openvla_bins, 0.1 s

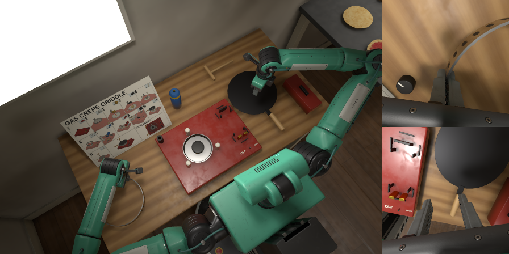R 290 -166 1154, 4 35 93, 55 -79 27, 42. L -293 233 1229, 5 37 93, -16 92 -35, 3. Base. Camera 1280, -4 -36 -93

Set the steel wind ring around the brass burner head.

128 128 128 128 128 128 97 140 116 119 127 118 105 0 128 128 128
